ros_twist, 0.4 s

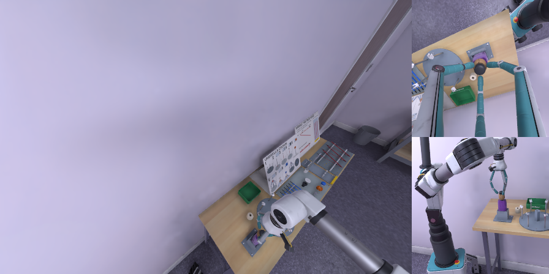R 477 -91 195, 0 0 -100, -31 95 0, 36, tips 0 -24 199, 21 12 200, -21 12 199. Base. Camera 195 39 968, 61 40 -68, 55 -84 -1

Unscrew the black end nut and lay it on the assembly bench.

twist: {linear: {x: 0.000, y: 0.001, z: 0.000}, angular: {x: 0.00, y: 0.00, z: 0.09}}
gripper: {position: 0.024}
thumb: {thumb_x: 0.000, thumb_y: 0.014, thumb_z: 0.001}
index: {index_x: -0.015, index_y: -0.009, index_z: 0.000}
middle: {middle_x: 0.006, middle_y: -0.005, middle_z: 0.000}
cmd_vel: {linear: {x: 0.000, y: 0.000}, angular: {z: 0.000}}
